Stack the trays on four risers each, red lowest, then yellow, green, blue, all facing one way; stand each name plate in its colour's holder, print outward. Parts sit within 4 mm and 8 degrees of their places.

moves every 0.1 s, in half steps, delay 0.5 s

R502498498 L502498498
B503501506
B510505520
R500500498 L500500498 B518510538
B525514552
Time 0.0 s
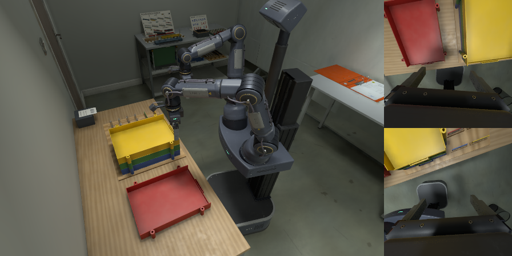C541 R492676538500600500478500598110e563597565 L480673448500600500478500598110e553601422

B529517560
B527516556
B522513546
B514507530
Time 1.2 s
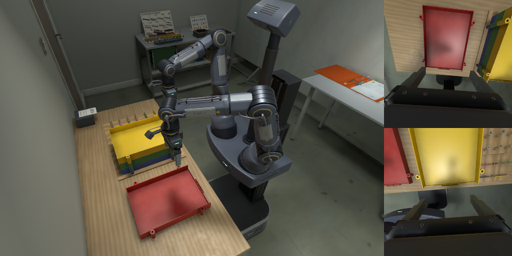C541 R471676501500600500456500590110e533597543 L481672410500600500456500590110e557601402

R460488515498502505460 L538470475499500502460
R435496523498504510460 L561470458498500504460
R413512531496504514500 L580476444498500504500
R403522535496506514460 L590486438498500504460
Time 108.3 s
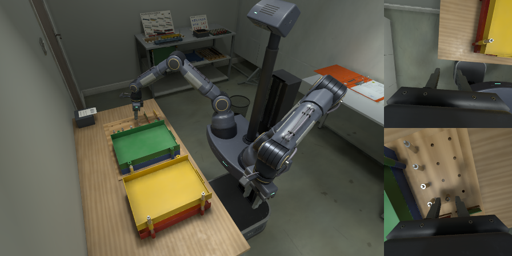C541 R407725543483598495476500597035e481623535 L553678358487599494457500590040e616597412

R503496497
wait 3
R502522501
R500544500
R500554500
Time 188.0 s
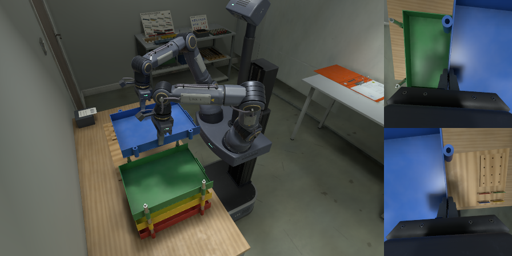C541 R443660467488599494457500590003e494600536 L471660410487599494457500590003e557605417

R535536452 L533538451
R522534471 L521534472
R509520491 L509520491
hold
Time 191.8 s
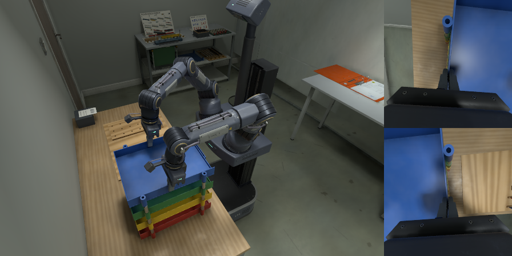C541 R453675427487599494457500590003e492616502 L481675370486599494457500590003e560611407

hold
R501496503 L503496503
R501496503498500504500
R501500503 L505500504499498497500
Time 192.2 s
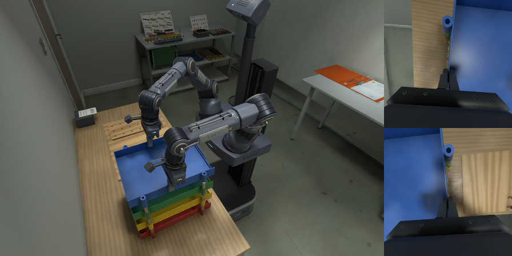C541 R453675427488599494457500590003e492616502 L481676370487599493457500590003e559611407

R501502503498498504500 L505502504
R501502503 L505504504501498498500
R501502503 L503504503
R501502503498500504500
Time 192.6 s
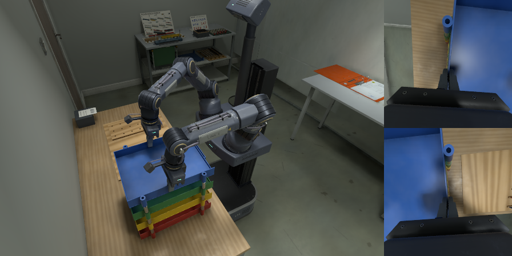C541 R453676427488599494457500590003e492616502 L480676370487599494457500590003e559611407

R501502503 L501502503
R499500502 L501500503
hold
hold
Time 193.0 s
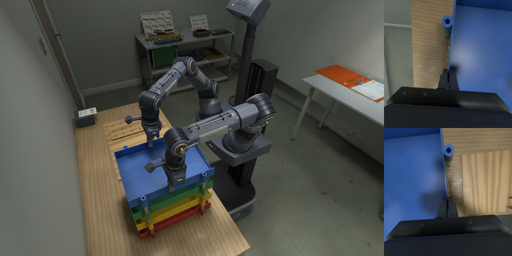C541 R453677427487599494457500590003e492616502 L481677370487599494457500590003e560611407

R499500502499500502540 L501500503499500502537
R499500502499500502540
R501500503499500502540
R499500502499500502540
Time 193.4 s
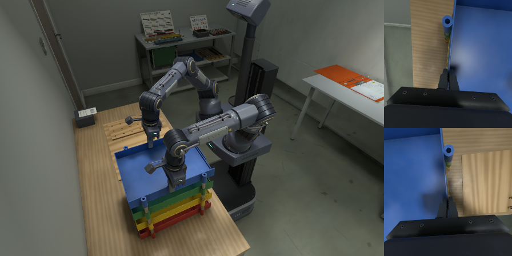C541 R453677427487599494457500590003e492616502 L481677370487599494457500590003e559611407

R501498503499500502540
R501498503500500500540
R501498503500500500540
R501498503500500500540
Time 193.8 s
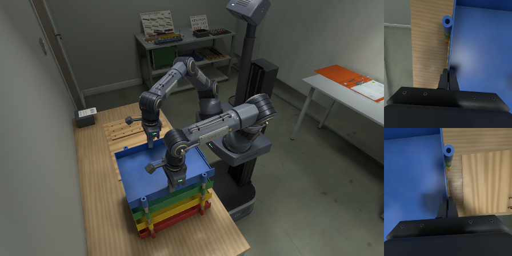C541 R453677427487599494457500590017e492616502 L481678370487599494457500590015e560611407

R500498504500500500531
hold
hold
hold
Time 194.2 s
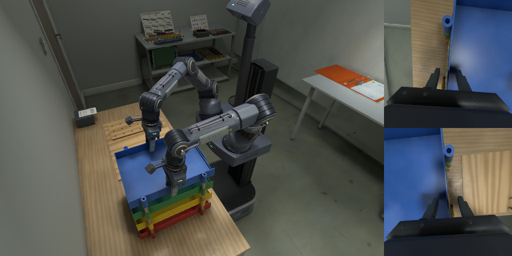C541 R453677426487599494457500590062e492616502 L481678370486599494457500590040e560611407

R501492503 L501492503
R503468503 L501470503
R502446505 L506444505
R498442510497500501500 L525426513
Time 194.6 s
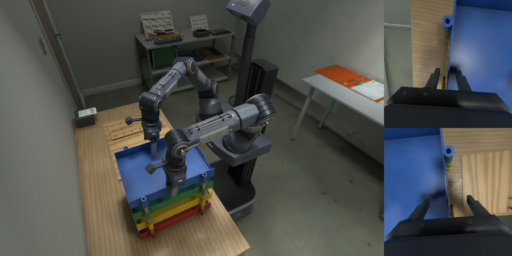C541 R453677427487599494457500590093e492616502 L481678370486599494457500590040e560611407

R487450523497500503500 L545424522
R467464553497500507500 L571442532
R447476579496500509500 L589462540
R435484596495500511500 L600478545
R434492597494500513500 L600494545501500498500
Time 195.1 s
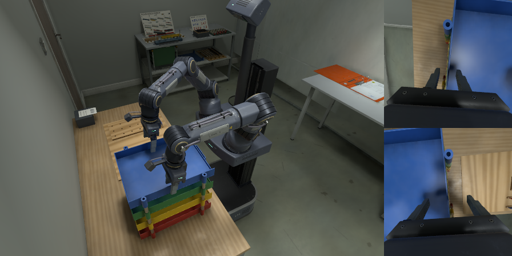C541 R453670427487599494457500590093e493615503 L482670370486599494457500590040e562609410

R434498597494500513500 L602506542
R435500596495500511500 L600514541
R435502596495500511500 L597524542
R434504597494500513500 L597536544
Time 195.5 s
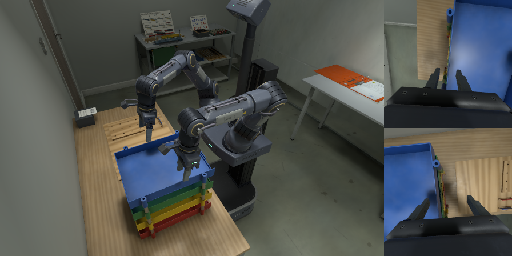C541 R445663439482598491457500590093e492608516 L497659377486599493457500590040e576601422

R437506595494500513500 L586548539
R435506596494500513500 L572558530
R432508597494500513500 L546562519
R435510596494500513500 L520552509
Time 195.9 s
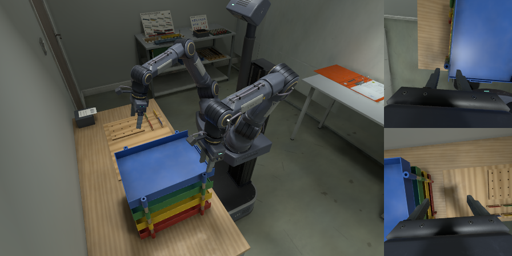C541 R430663458473596487456500590093e491602532 L518661386487599493457500590040e588595442

R435510596494500513500 L505530502
R436510594495500511500 L502510501
R435512596494502513500
R438514593494500513500
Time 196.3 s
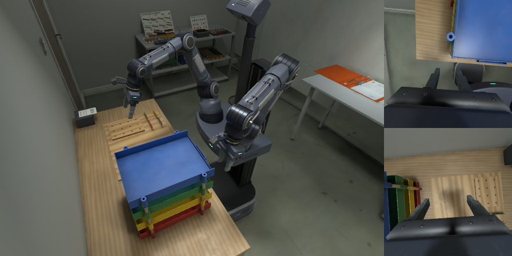C541 R416665478465592483456500590093e491600545 L535672393487599494457500590040e592595454

R438516593495500511500
R436518594495500511500
R436520592494500513500
R438526593494500513500
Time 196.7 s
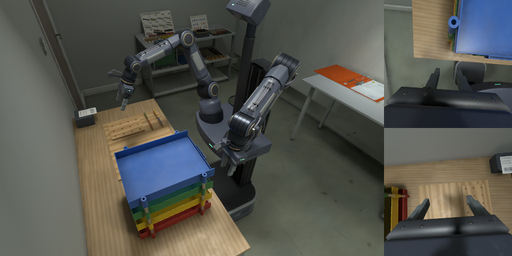C541 R402667498457588479456500590093e490600555 L536678393487599494457500590040e592595453

R439532591494500513500
R445536583495500511500
R457542566496500509500
R473538540
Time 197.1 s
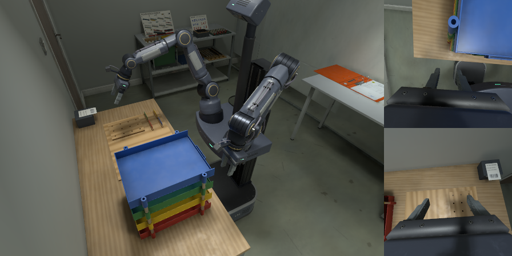C541 R388671518450583475456500590093e487603561 L536678393487599494457500590040e592595453

R489522519498502504500
hold
hold
R503498499
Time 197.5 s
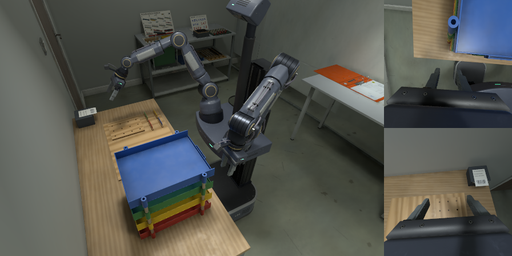C541 R375679536444578472456500590093e480608568 L536678393487599494457500590040e592595453

hold
hold
R503498499 L503498499
R503498497
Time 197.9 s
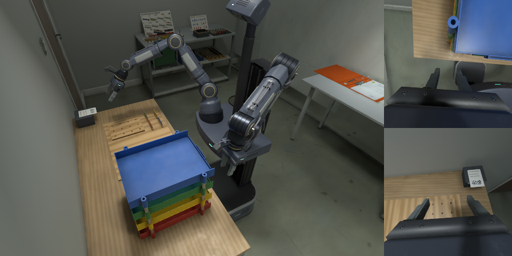C541 R373683540442576472457501590093e479610569 L536678393487599494457500590040e592595453

L503500499
hold
hold
hold
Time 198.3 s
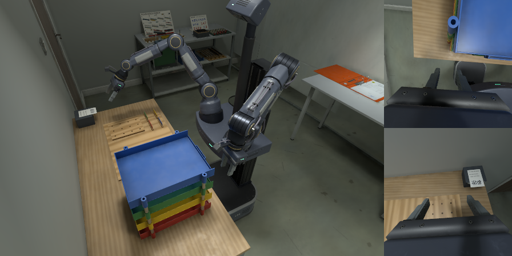C541 R373683539442576472457500590093e479610569 L536678393487599494457500590040e592595453

B497502500
B488506500
B475513500
B463519500
B454523500
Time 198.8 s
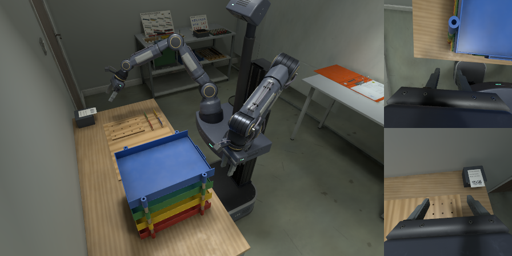C541 R373683539442576472457500590093e479609569 L536678393487599494457500590040e592595453

B448526500
B445528500
B444528500
B447527500
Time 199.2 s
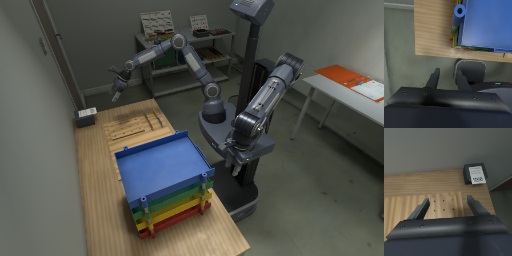C541 R383683539442576472457501590093e490609569 L546678393487599494457500590040e602595454

B453524500
B462519499
B471514500
B483509500
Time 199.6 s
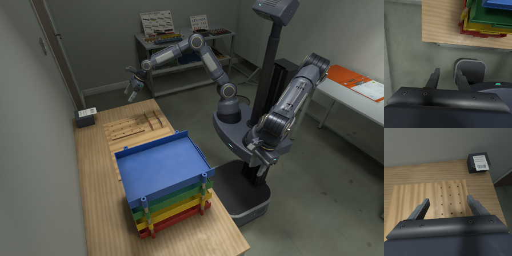C541 R409683538442576472457500590093e515609569 L572678393487599494457500590040e628595453

hold
hold
hold
hold
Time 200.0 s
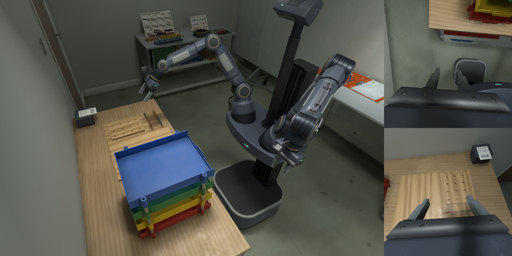C541 R428683538442576472457500590093e534610568 L591678392487599494457500590040e647595452

hold
hold
hold
hold
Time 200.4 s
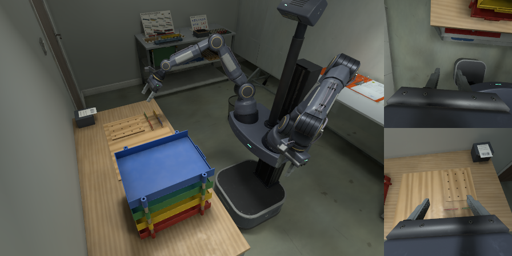C541 R429683538442576472457500590093e535610568 L592678392487599494457500590040e648595452

R502500501 L502502501
R502508501e500510500 L502508501e500510500
R502520501e500522500 L502520501e500522500
R503532499e500536500 L502534501e500536500
R503540499e500542500 L503542499e499542497
R502552501e497546501 L503552499e499544497
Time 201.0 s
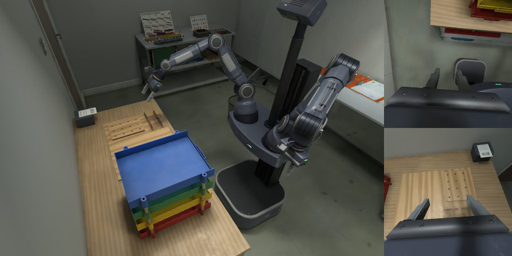C541 R429683538442576472457500590093e535610568 L593678392487599494457500590040e648595452

R502550501e496546500 L502550501e499542497
R502542501e498542499 L502544501e501542498
R502540501e500542500 L502542501e500542500
R502540501e500542500 L502542501e500542500
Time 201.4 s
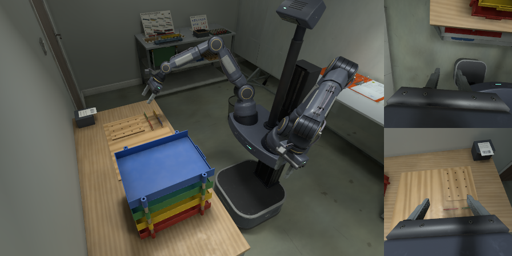C541 R429689538442576472457500590093e535616568 L592684392487599494457500590040e648601452

R502540501e500542500 L502540501e500542500
R503538499e500542500 L503538499e500542500
R503538499e500542500 L503540499e500542500
R502538501e500542500 L502540501e500542500
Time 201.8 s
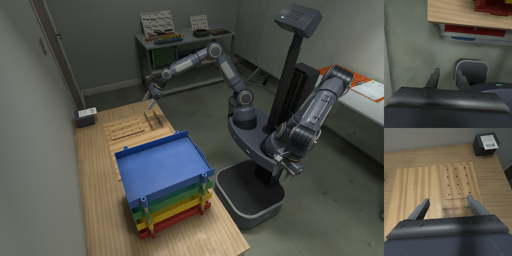C541 R429699538442576472457500590093e535625568 L593694392487599494457500590040e648610452

R502540501e500542500 L502540501e500542500
R502540501e498542499 L502540501e500542500
R502540501e498542499 L502542501e500542500
R502540501e500542500 L502542501e498542499
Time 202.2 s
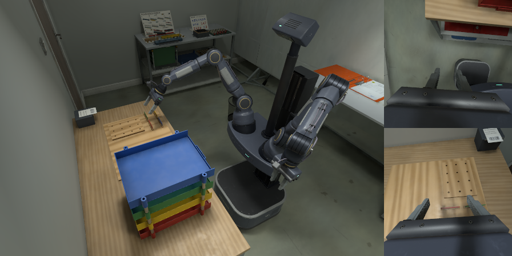C541 R429708538442576472457500590093e535634568 L593703392487599494457500590040e648619452

R502536501e500540500 L500538500e500542500
R502536501e501542498 L503536499e500544500
R503528499e503540499 L503528499e503544503
R503520499e503530499 L502520501e501532503
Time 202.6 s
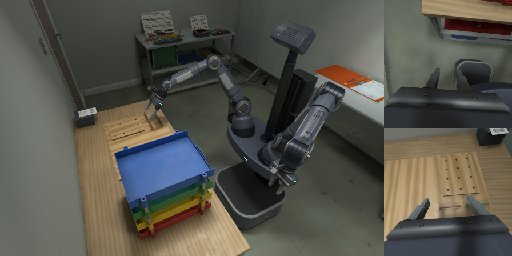C541 R429717538442576472457500590093e535643568 L593712392487599494457500590040e648628452

hold
hold
hold
hold
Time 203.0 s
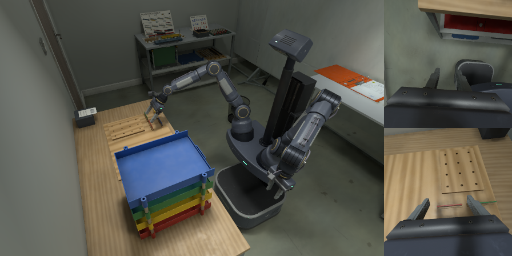C541 R429726538442576472457500590093e535652568 L593720392487599494457500590040e648637452

hold
R501520503
R502538505
R502548505
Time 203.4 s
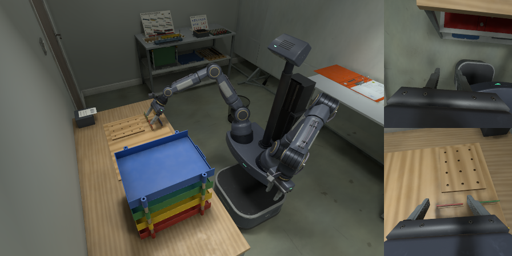C541 R430727538442576472457500590093e535653568 L593722392487599494457500590040e648639452

R502542501
R503526499
R502508501
hold
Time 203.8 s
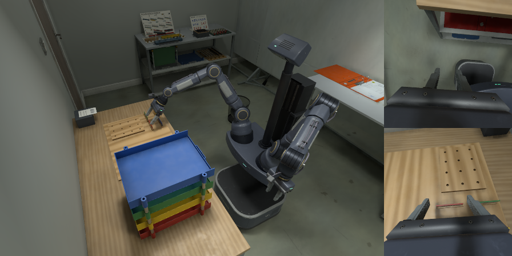C541 R430730538442576472457500590093e534655569 L593722392487599494457500590040e648639452

hold
R502498501500500500460
R502498501500500500460
R502498501500500500460
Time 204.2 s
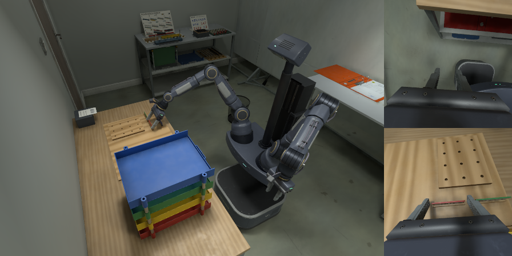C541 R430737539442576472457500590093e532656569 L593722392487599494457500590040e648639452

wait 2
R503498499500500500460
R503498499500500500490
R502498501500500500490
R502496501500500500490
R502478501
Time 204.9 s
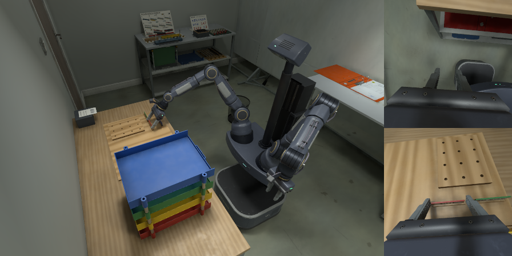C541 R430737539442576472457501590079e532656569 L593722392487599494457500590040e648639452

R503456499
R511436490
R522432475
R546450453503500499500
